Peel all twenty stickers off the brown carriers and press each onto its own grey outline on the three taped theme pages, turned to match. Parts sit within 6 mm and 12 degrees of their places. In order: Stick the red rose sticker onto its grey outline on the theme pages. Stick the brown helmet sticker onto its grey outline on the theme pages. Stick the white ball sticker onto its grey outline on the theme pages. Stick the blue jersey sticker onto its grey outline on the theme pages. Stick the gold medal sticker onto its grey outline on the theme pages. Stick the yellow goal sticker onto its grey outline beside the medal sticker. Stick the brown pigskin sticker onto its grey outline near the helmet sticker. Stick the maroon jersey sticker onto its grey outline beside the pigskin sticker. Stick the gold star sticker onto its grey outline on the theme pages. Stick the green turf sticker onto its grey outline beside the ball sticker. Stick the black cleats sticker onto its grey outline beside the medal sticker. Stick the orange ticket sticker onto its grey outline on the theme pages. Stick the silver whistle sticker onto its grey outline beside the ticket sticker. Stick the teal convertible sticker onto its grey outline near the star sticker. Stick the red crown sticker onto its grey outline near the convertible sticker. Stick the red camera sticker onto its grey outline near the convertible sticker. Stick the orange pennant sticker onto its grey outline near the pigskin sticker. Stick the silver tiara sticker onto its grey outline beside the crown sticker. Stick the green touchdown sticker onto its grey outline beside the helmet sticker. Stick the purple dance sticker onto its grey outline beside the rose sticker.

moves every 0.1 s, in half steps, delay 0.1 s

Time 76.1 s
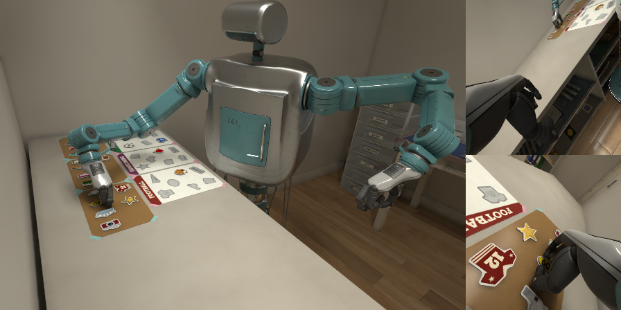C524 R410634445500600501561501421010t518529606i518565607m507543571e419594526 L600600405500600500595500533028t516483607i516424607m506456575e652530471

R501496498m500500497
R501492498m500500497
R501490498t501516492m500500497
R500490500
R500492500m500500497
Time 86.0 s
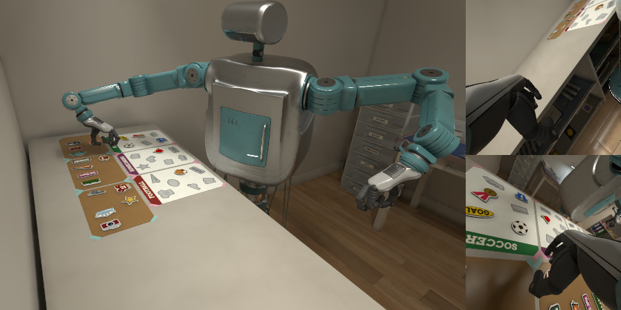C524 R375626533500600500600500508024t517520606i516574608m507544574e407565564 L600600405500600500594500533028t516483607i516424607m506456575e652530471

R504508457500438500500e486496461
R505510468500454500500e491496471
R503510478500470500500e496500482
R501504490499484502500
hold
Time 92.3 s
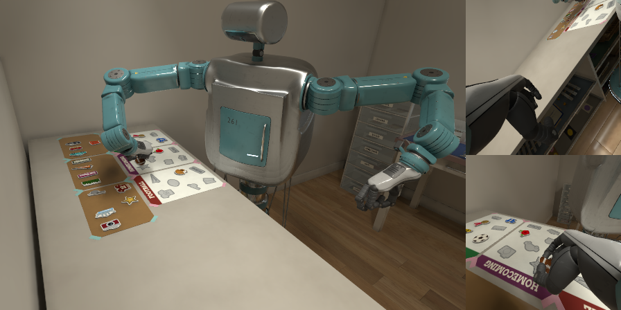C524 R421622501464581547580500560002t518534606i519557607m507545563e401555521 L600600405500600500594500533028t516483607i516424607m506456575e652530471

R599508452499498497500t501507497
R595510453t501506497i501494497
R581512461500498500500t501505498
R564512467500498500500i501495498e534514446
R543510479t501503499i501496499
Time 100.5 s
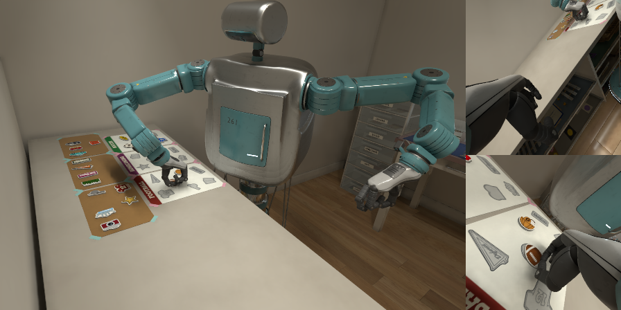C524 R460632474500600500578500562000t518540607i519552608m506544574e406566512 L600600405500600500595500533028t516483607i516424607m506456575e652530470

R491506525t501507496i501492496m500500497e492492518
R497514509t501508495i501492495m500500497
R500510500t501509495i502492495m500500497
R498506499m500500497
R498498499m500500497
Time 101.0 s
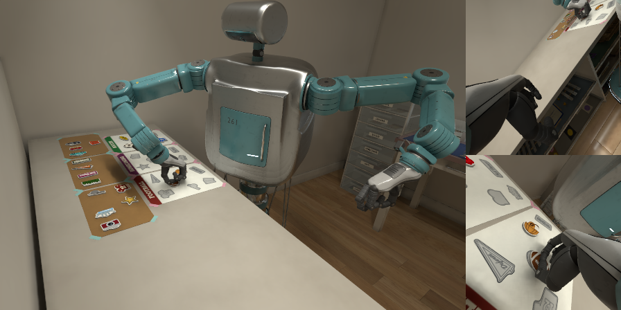C524 R459633478500600500578500562000t518541606i521550607m507544571e404565516 L600600405500600500594500533028t516483607i516424607m506456575e652530471

R499492502m500500497
R495492515m500500497
R488496528m500500497
R490506524m500500497
R495514509
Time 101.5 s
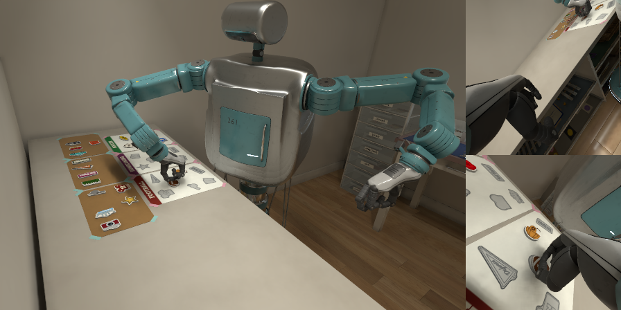C524 R457632482500600500578500562000t517541606i519550607m507544566e403564519 L600600405500600500595500533028t516483607i516424607m506456575e652530471

R500512500m500501498
R501506498t501505498i501496498m500500497
R501498498t501501500i500499500m500501498
R501490498t501501499m500500502
R500484500i500499499m500500504
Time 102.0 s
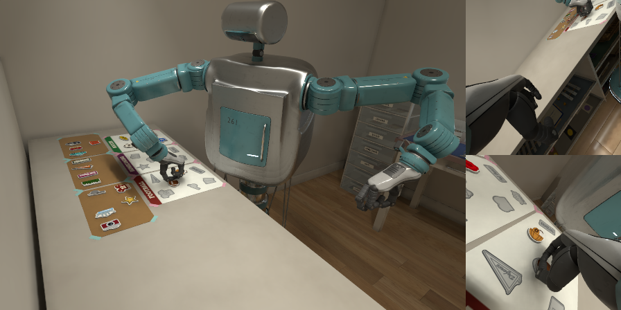C524 R457633483500600500578500562000t517540606i520551607m507544562e403564520 L600600405500600500594500533028t516483607i516424607m506456575e652530471

R500482500t500501499m500500504
R500488500m500500503
hold
Ri500499499m500500502
hold
R501498498500502500500
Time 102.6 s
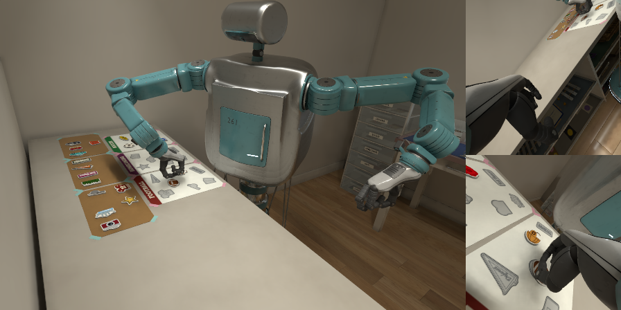C524 R457630483500600500578500562000t517539606i519551607m507544567e403563521 L600600405500600500594500533028t516483607i516424607m506456575e652530471

R505494487500512500500t500496501i500505501m500500502
R509490475500524500500t499488501i498517502m500499504
R511490470500532500500t499480501i498521501
R511494470501534498500t499482500i497519500m499500505
R508498477501526498500
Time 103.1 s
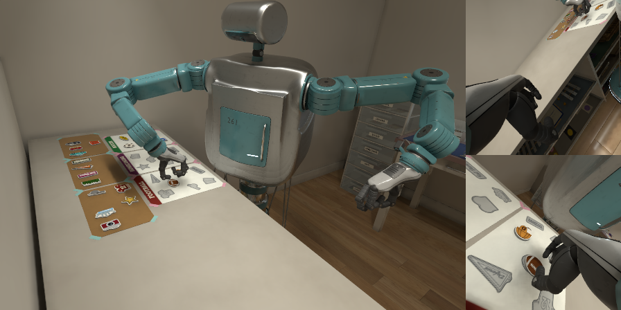C524 R458628478500600500588500547016t516525607i517569609m507543572e403563521 L600600405500600500594500533028t516483607i516424607m506456575e652530471

R505500485500516500500t500496499i499504499
hold
R501500498500502500500
Rt500501500i500499500
hold
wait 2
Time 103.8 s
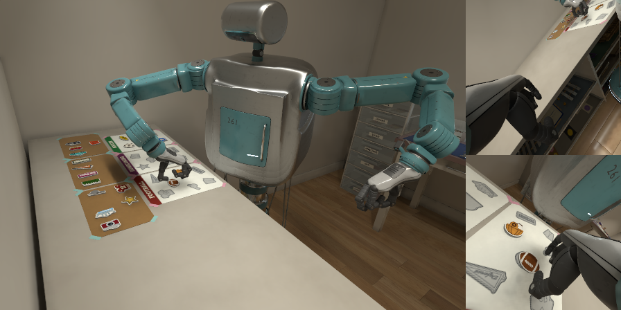C524 R459628475500600500593500537025t516519606i516575608m506544575e403563521 L600600405500600500594500533028t516483607i516424607m506456575e652530471

R500512500
R500524500
R500526500e501504496
R500522500
R500516500
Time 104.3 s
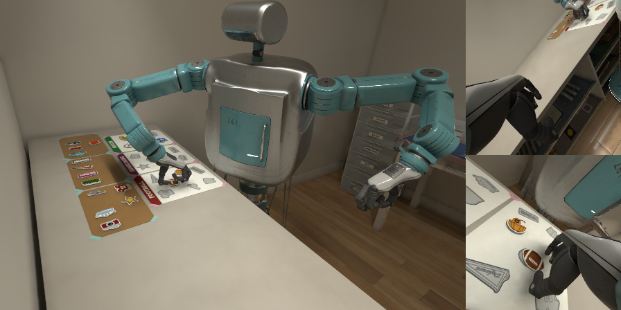C524 R459632475500600500593500537025t516519606i516575608m506544575e403564520 L600600405500600500595500533028t516483607i516424607m506456575e652530471

R499512502
R500506500
hold
Ri500501500
hold
R500502500499500502500t500502500i500498501
Rt501507500i501492501
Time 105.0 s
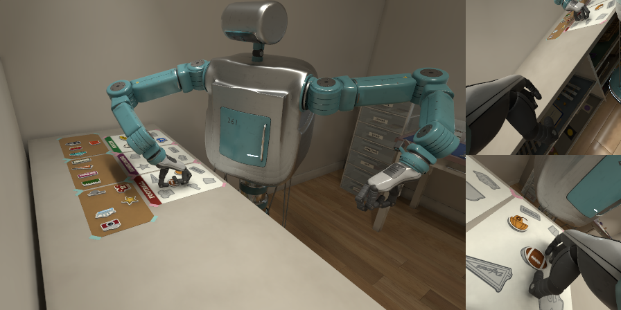C524 R459634475500600500593500537025t516519606i516575607m506544575e403565520 L600600405500600500594500533028t516483607i516424607m506456575e652530471

Rt501511500i501489501
Ri501488500
Rt500497499i501496500
Rt500504497i501494496m500500498
Rt501513494i502488492m500500497
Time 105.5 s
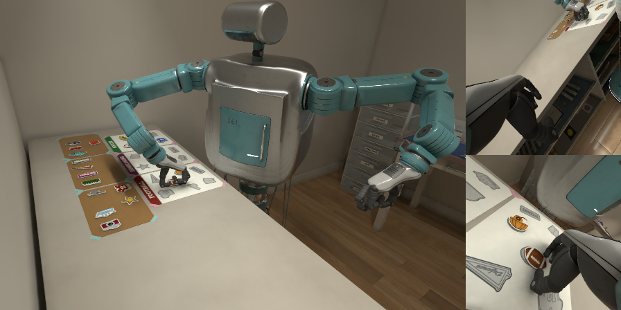C524 R460634475500600500593500537017t516523607i517567608m506544575e403565520 L600600405500600500594500533028t516483607i516424607m506456575e652530471

Rt502520493i503483491m500500497
Rm500500497
R499502504t503521491i504479489m500500497
Rm500500497
R498502506m501500497
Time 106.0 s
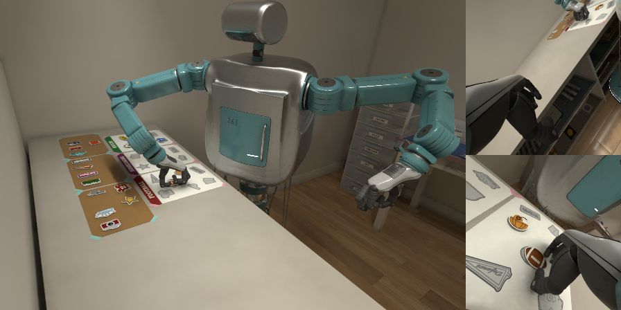C524 R460634475500600500593500537016t516524607i518567608m506544570e403565520 L600600405500600500594500533028t516483607i516424607m506456575e652530471

R495500507498500499500
R495498509486498493500m500500497
R494498511470498488500
R494498513463498485500t504521490m500500497
R494498513461498484500
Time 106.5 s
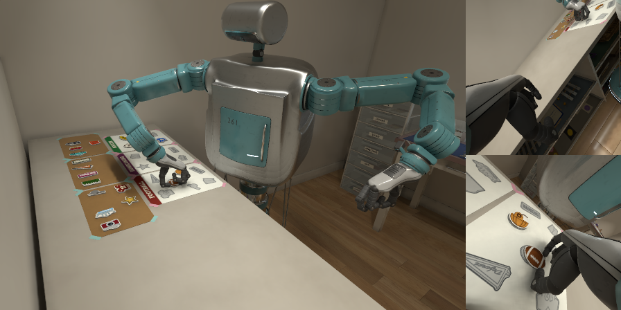C524 R460634474505599488593500537015t516525607i520567608m506544566e402565526 L600600404500600501594500533028t516483607i516424607m506456575e652530471

R494498513461500484500
R494498513460500486500m500501498
R494498513460498486500
R494498513465498486500
R494498511477500492500
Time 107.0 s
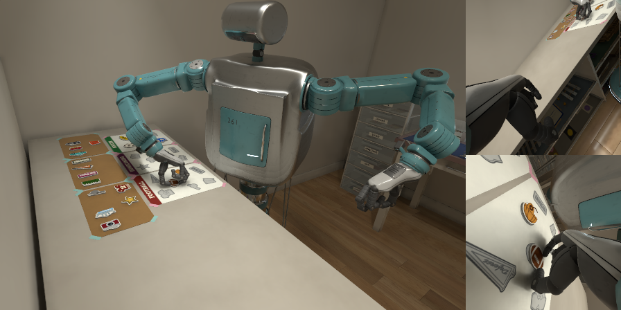C524 R460633474518587454593500537015t516525608i520566608m507545563e402564544 L600600404500600501594500533028t516483607i516424607m506456575e652530471

R495496509
R495494509
hold
R495492509
Rt505521488i501479487
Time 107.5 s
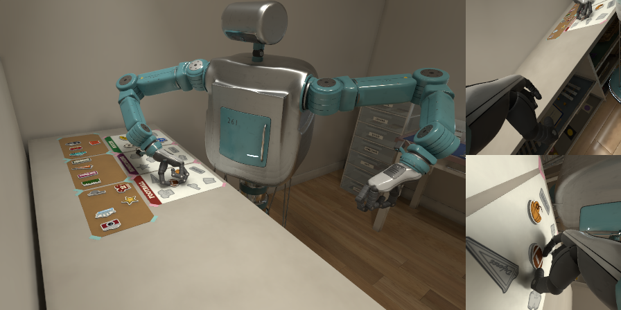C524 R460632474521581445593500537015t516525608i520566609m507545562e402564548 L600600404500600501594500533028t516483607i516424607m506456575e652530471

R495492509
R495490509
R495488509
R495484509
R495482509
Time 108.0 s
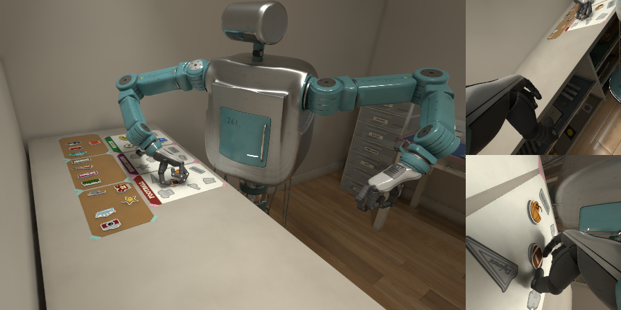C524 R460632474521581445593501537015t516525609i520566609m507545562e402563548 L600600404500600501594500533028t516483607i516424607m506456575e652530471

R495488509t504521489i503478487
R498484499t501510498i501491499
R501480498500496500500t499491506i498506508m500499512
R502486501500494500500t499495505
Rt499496502i499506503
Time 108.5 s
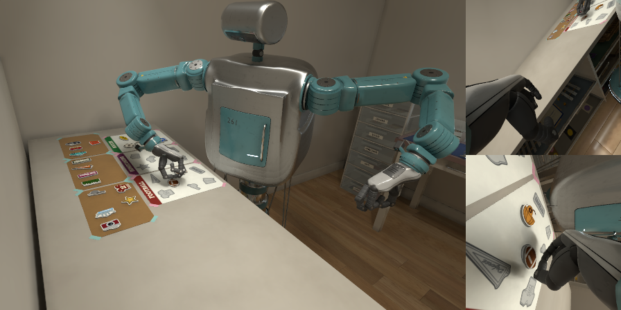C524 R459627475522581446593501538000t519539604i520551604m507544565e402561550 L600600405500600500595500533028t516483607i516424607m506456575e652530471

Rt500504498i501496497m500500501
R500500500t499498500i499505500m500500501
Rt499491502i498511501
Rt498485502i497518502
Rt499487501i498515500
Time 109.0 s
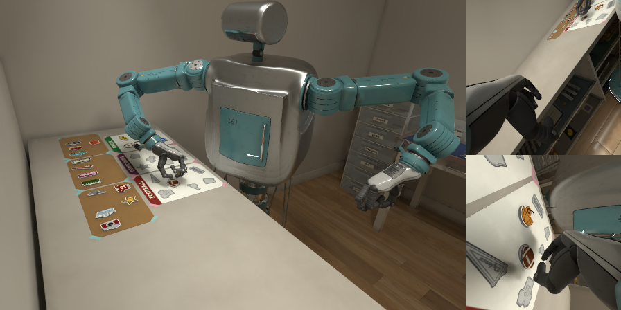C524 R460626475522581446592501539003t518533606i518560607m507543574e402561550 L600600405500600500595500533028t516483607i516424607m506456575e652530471

Rt499490501
Rt500495500
Rt500498499i500501500
hold
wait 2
R500500500502500501500
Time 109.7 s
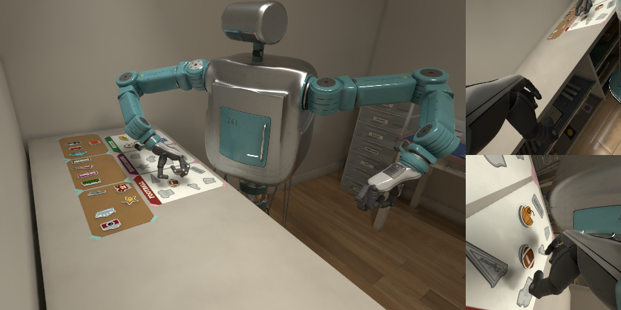C524 R460626475522581446592501539025t516519606i516575607m507544574e402561550 L600600405500600500594500533028t516483607i516424607m506456575e652530471

R501498498511500504500
R501498496520500509500
R502498494531500513500
R502498494541500516500
R503496492546500520500
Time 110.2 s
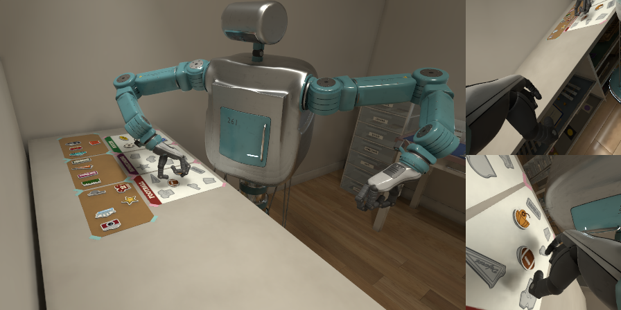C524 R460626475516591462592500539025t516519606i516575607m507544574e401562543 L600600405500600500594500533028t516483607i516424607m506456575e652530471

R503498492546500520500
R504498495539500516500
R502498494530502512500
R501500496520500509500
R503500499513500505500
